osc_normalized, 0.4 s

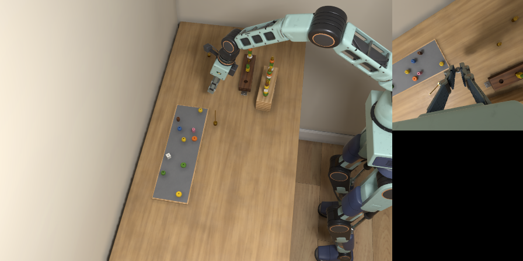R 666 -121 101, 27 -5 -96, -23 -97 -1, 17. Base. Camera 483 1000 1468, 13 -55 -83, -98 -18 -3

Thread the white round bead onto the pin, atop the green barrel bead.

[-0.305, -0.465, 0.147, -0.005, -0.006, -0.202, 0.78, 0.000, 0.000, 0.000]
